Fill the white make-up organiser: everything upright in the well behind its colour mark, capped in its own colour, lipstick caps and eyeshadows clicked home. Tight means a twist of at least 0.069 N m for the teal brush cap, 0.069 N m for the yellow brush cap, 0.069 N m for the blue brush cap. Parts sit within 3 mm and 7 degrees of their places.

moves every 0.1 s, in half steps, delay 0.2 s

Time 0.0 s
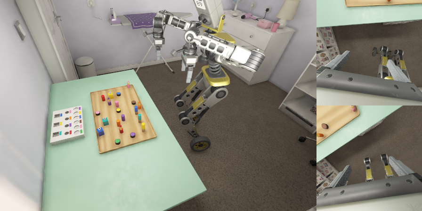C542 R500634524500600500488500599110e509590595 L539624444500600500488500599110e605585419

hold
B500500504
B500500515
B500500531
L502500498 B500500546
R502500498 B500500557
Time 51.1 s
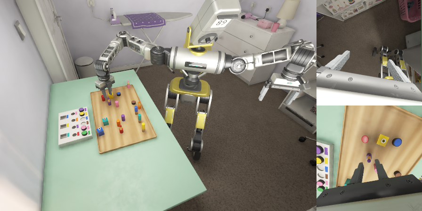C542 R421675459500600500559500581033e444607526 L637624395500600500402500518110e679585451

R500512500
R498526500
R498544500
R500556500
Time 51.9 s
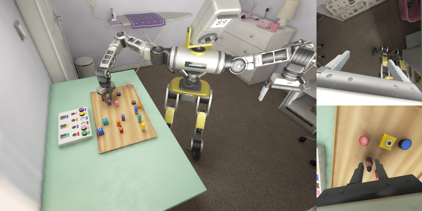C542 R421687459500600500559500581033e442607524 L637624395500600500402500518110e680585451

R500500500
R500500500500500500466
hold
hold
hold
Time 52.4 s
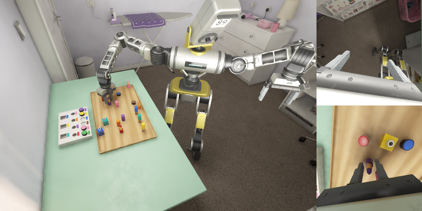C542 R421688459500600500559500581025e441607523 L637624395500600500402500518110e680585451

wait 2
R500486498
R498470496e504508504
R489450483
R476438462
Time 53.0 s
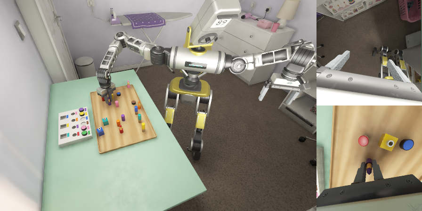C542 R421687459500600500559500581019e441607523 L637624395500600500402500518110e680585451

R463444442
R454456427
R449470417
R445480413
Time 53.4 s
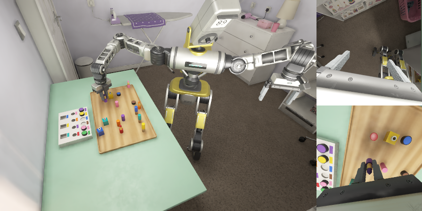C542 R416676452500600500559500581019e438608519 L637624395500600500402500518110e679585451

R445490413
R445498413
R443500412
R443500412
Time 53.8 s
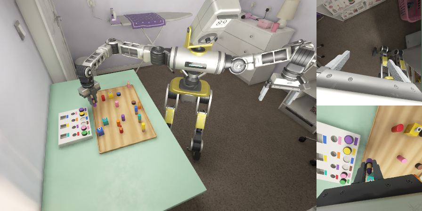C542 R405671433501600500559499580019e430611501 L637624395500600500402500518110e679586451

R443502412e495508391
R443506414e503502384
R449520423
R458534437
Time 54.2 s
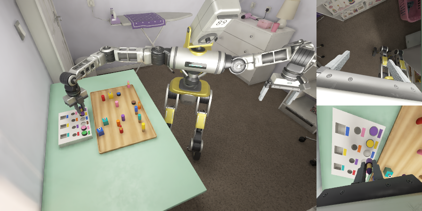C542 R393671415501600500559499580019e427614478 L637623395500600500402500518110e680585451

R474540464
R489534487
R496520500
hold
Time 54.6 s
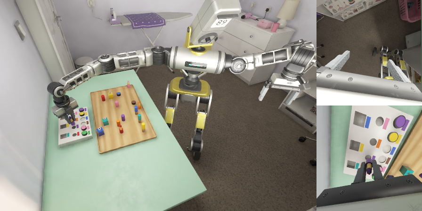C542 R385677402501600500559499581019e430616457 L637624395500600500402500518110e680585451

hold
hold
hold
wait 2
R500508500
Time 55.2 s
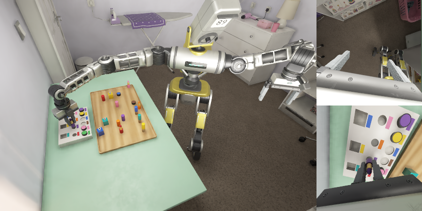C542 R384680402500600500559500581019e430617456 L637624395500600500402500518110e680585451

R498514502
R498518500
R500516500
R502510500
R500504500
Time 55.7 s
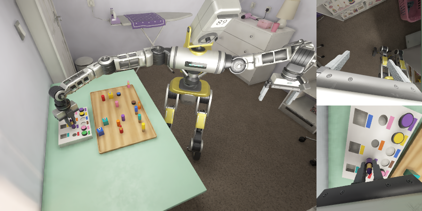C542 R384682402500600500559500581019e431618456 L637624395500600500402500518110e680585451

hold
R500500500
R500502500
R500510500
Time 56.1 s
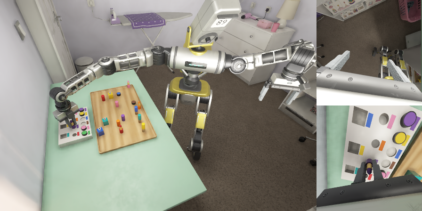C542 R384684402500600500559500581019e431618455 L637624395500600500402500518110e680585451

R500516500
R500516500
R500510500500500500510
hold
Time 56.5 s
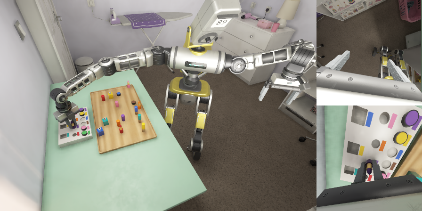C542 R384685402500600500559500581019e431619455 L637624395500600500402500518110e680585451

hold
hold
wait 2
R500486500
R500468500
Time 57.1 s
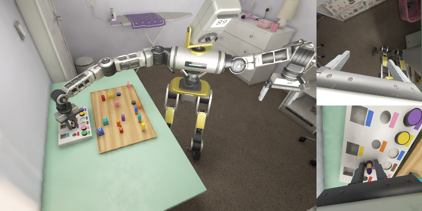C542 R384687402500600500559500581029e431620455 L637624395500600500402500518110e680585451

R504442500
R514426501
R544438499
R576462499500500500503
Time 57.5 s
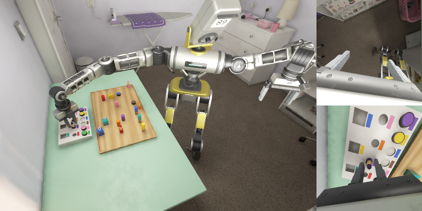C542 R384680402500600500559500581029e430617457 L637624395500600500402500518110e680585451

R596484500
R604496500
R606502498
R606502498
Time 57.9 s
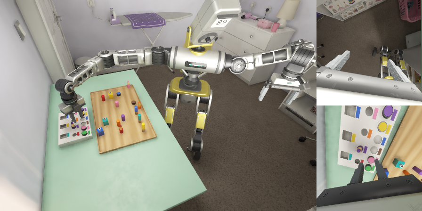C542 R398671401499600500559501581032e428614467 L637624395500600500402500518110e680585451

R606502500
R606502498
R606500498
R606502498500500498503
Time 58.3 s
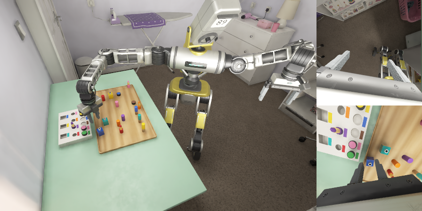C542 R421671401499600500559501581032e427614473 L637624395500600500402500518110e680585451

R600506498e501498482
R590510499e503500476
R560518500e503504480
R528526500e500504492
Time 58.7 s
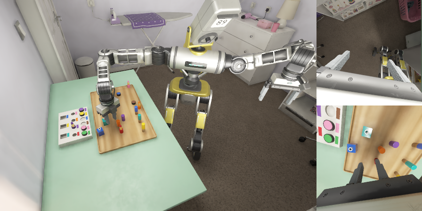C542 R443671400499600500559501581035e427614471 L637623395500600500402500518110e680585451

R508518498
hold
hold
R498512500
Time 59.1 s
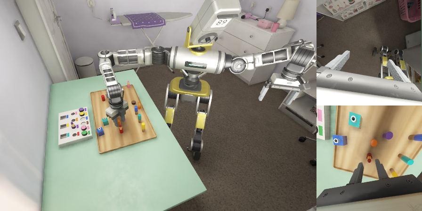C542 R451675400500600500559500580035e428614468 L636624395500600500402500518110e680585451

R498528500
R500546500
R500556502
R500550500
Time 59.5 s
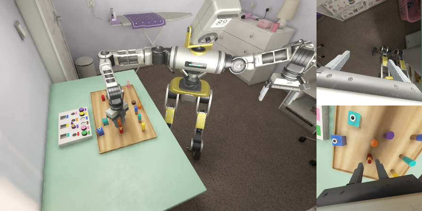C542 R451678400500600500559500580035e428615468 L637624395500600500402500518110e680585451

R500534500
R500516500
hold
hold
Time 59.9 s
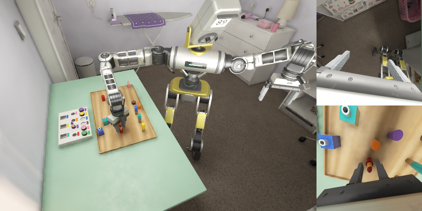C542 R451688400500600500559500581035e428617467 L637624395500600500402500518110e680585451

R500500500500500500465
hold
hold
hold
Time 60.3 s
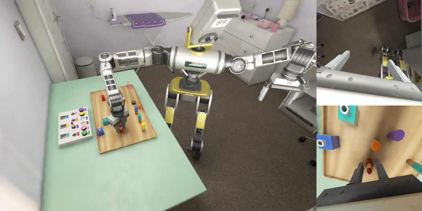C542 R451688400500600500559500581021e428618467 L637624395500600500402500518110e680585451

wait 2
R500484500
R496466500
R474444494
R451432489
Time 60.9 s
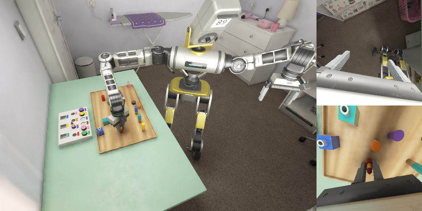C542 R451687400500600500559500581019e428617467 L637624395500600500402500518110e680585451

R427438484
R407452480
R397468480
R393480479
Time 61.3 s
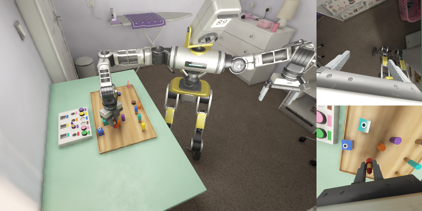C542 R442675398500600500559500581019e427615469 L637624395500600500402500518110e680585451

R391490477
R391498475
R389504475e511496447
R393508477
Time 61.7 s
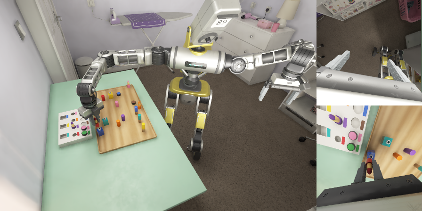C542 R419669394501600500559500581019e428614465 L637624395500600500402500518110e680585451

R409518480
R429532484
R449538489
R472540494
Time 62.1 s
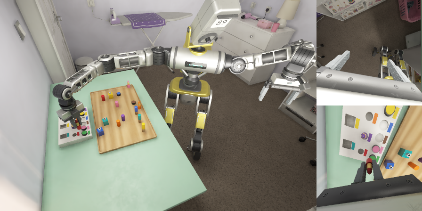C542 R397671390501600500559499580019e431614453 L637624395500600500402500518110e680586451

R490534497
R498518498
hold
hold
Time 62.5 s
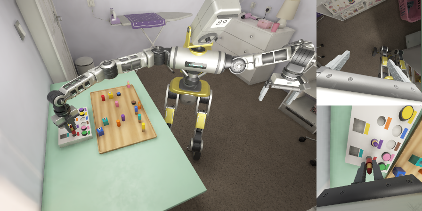C542 R390679388500600500559500581019e436618444 L637624395500600500402500518110e680585451

hold
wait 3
R500508500
R500514500
R500518500
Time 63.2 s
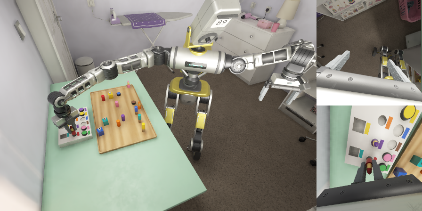C542 R390680388500600500559500581019e436618443 L637624395500600500402500518110e680585451

R500516500
R500512500
hold
hold
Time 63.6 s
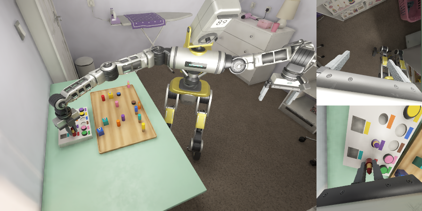C542 R390683388500600500559500581019e437619443 L637624395500600500402500518110e680585451

hold
R498508500
R498516500
R500516500
R502510500500500500510
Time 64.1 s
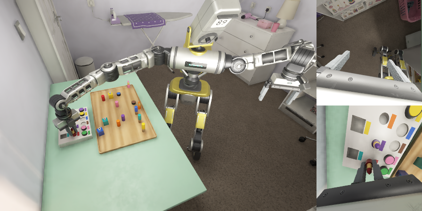C542 R390685388500600500559500581019e437620442 L637624395500600500402500518110e680585451

hold
R500502500
hold
hold
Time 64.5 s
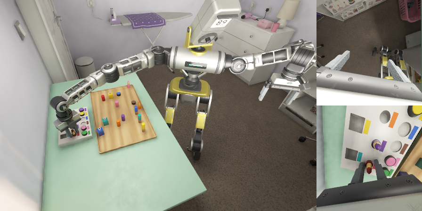C542 R390686388500600500559500580029e437621442 L637624395500600500402500518110e680585451

hold
R500484500
R500464500
R500438504
R501422512
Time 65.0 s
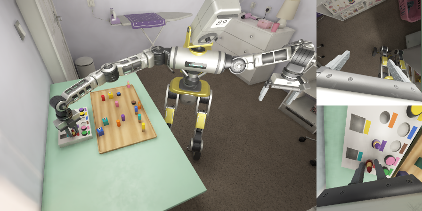C542 R390684388500600500559500581029e437621442 L637624395500600500402500518110e680585451

R508440537
R512470561
R515488579
R521494591
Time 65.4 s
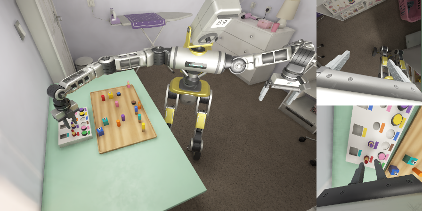C542 R391671393499600500559500581029e432615451 L637624395500600500402500518110e680585451

R524498604500500498503
R524500608
R524502608
R526502608
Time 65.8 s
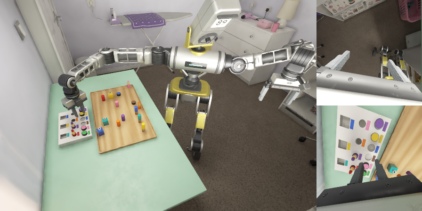C542 R395670414500600500559500580032e427613476 L637624395500600500402500518110e680585451

R525500610
R524500608e528492604
R524500608e536492596
R524502608e544492595
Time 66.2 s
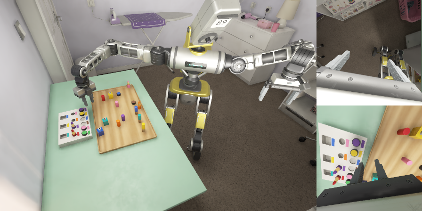C542 R401670437500600500559500580032e430611500 L637624395500600500402500518110e680585451

R522502606502500500503e551494591
R522506600
R519514585
R511524555
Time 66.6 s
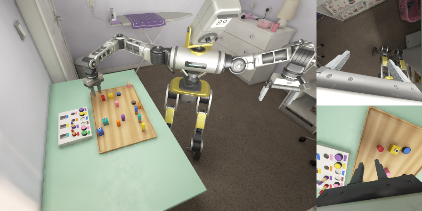C542 R406670459499600500559501581035e439609521 L637623395500600500402500518110e680585451

R505526522
R502516506
hold
hold
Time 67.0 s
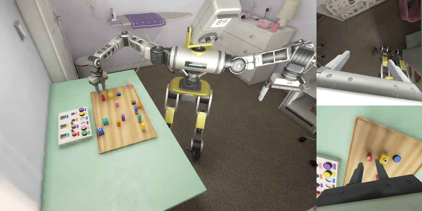C542 R409675469500600500559500581035e446608530 L637624395500600500402500518110e680585451

hold
R498512498
R500528498
R500546500e496512498
R500558500
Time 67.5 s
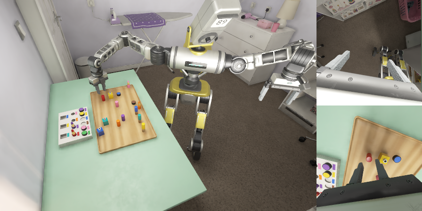C542 R408676469500600500559500581035e446608529 L637624395500600500402500518110e680585451

R500550500
R500534500
R500516500
hold
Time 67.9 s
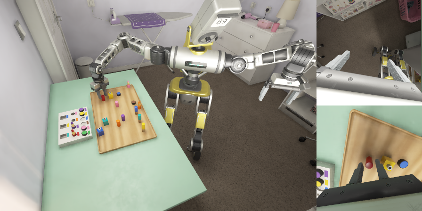C542 R409687469500600500559500581035e444610528 L637624395500600500402500518110e680585451

hold
R500500500498500500465
hold
R500500500500500500500
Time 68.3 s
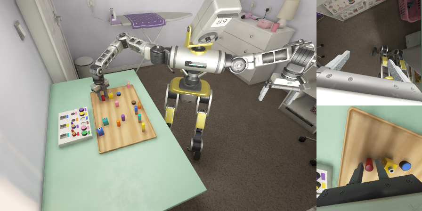C542 R409689469500600500559500581035e444610527 L637624395500600500402500518110e680585451

hold
hold
hold
R500484500
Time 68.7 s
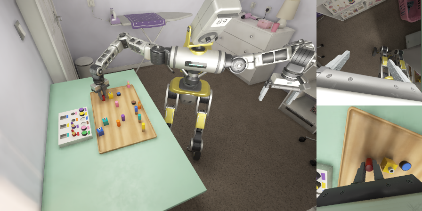C542 R409689469500600500559500581020e444610527 L637624395500600500402500518110e680585451

R498466496
R495444482e496500494
R492430463e487502483
R488430439e470502460
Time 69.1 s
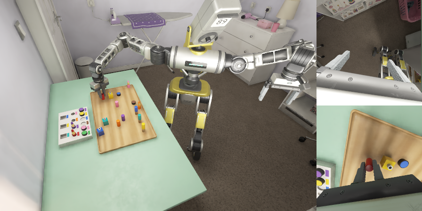C542 R408684469500600500559500581020e445609528 L637624395500600500402500518110e680585450

R483438421e458502439
R482452407e454504427
R478462400e455506417
R478474398
